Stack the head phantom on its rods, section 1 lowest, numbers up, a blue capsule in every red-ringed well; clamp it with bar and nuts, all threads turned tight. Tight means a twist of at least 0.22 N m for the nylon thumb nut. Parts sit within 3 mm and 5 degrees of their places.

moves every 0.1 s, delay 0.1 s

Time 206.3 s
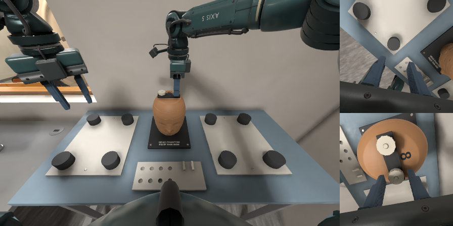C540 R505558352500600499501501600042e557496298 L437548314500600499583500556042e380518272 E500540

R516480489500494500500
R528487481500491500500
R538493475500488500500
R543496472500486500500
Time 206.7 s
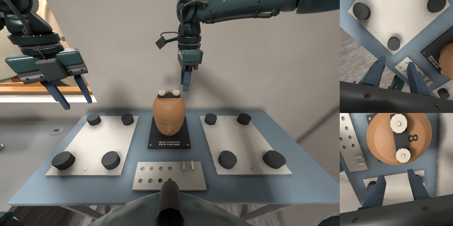C540 R517552345500600500488500599042e570490292 L437548314501600499583500556042e380518272 E500540

R544496470500486500500
R544496470499486500500
R545496470499486499500
R545497470499486499500
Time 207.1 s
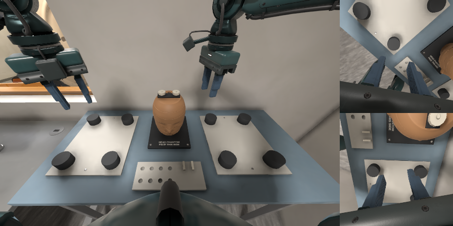C540 R537550332500600500467500594042e592489280 L437548314501600499583500556042e380518272 E500540

R544497471499487500500e547517475
R543496472500487500500
R541496474500488499500
R530497480499491499500
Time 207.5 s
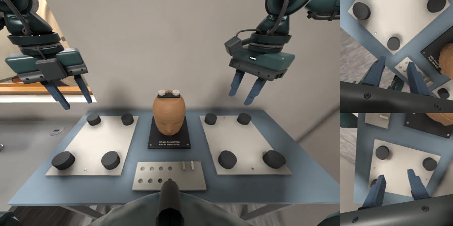C540 R553548321500600500451500587042e608495271 L437548314501600499583500556042e380518272 E500540

R520499486499493499500
R511500493e510510495
hold
hold
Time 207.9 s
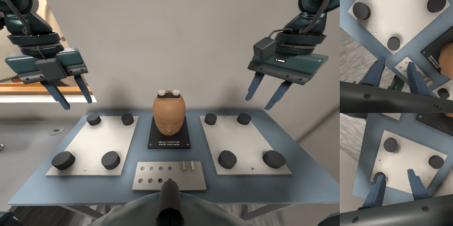C540 R561548316500600500444500583042e616500265 L437548314501600499583500556042e380518272 E500540

hold
hold
hold
hold
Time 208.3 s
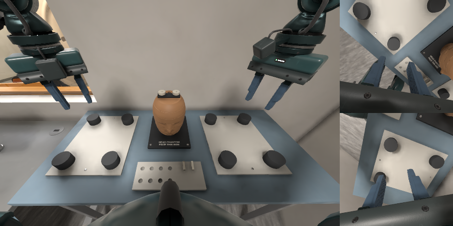C540 R561548316501600499444501583042e616501265 L437548314500600499583500556042e380518272 E500540

hold
hold
hold
hold
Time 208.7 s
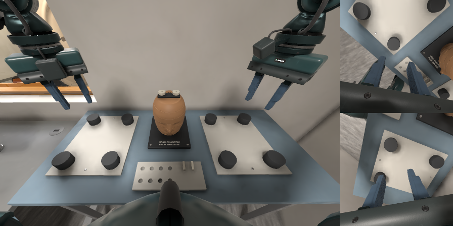C540 R561548316501600499444501583042e616500265 L437548314500600499583500556042e380518272 E500540

hold
hold
hold
hold
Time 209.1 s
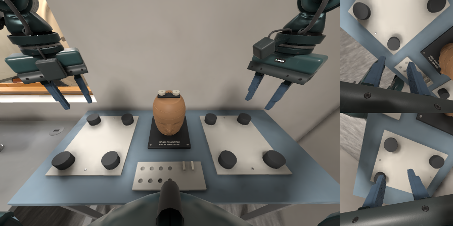C540 R561548316501600499444501583042e616500265 L437548314500600499583500556042e380518272 E500540

done
